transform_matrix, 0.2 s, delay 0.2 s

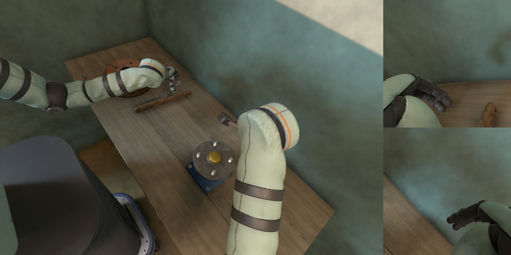R 540 -202 224, 0 0 -100, 100 0 0, 81, tips 13 -10 103, 18 89 104, 3 90 105. L 582 212 93, 33 -8 -94, -67 -72 -17, 48, tips 13 -9 105, 18 -69 106, 4 -69 105. Base. Camera 234 -257 632, 41 40 -82, 78 -61 10
right matrix: -0.001 1.000 -0.002 0.540 1.000 0.001 -0.002 -0.202 -0.002 -0.002 -1.000 0.224; gripper: 0.081; thumb: 0.013 -0.010 0.103; index: 0.018 0.089 0.104; middle: 0.003 0.090 0.105
left matrix: 0.668 -0.669 0.326 0.582 -0.685 -0.724 -0.082 0.212 0.291 -0.168 -0.942 0.093; gripper: 0.048; thumb: 0.013 -0.009 0.105; index: 0.018 -0.069 0.106; middle: 0.004 -0.069 0.105
base: 0.000 0.000 0.000

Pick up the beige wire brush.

right matrix: -0.001 1.000 -0.001 0.540 1.000 0.001 -0.002 -0.201 -0.002 -0.001 -1.000 0.224
left matrix: 0.879 -0.298 0.372 0.609 -0.321 -0.947 -0.001 0.209 0.353 -0.118 -0.928 0.085; thumb: 0.013 -0.009 0.104; index: 0.018 -0.069 0.105
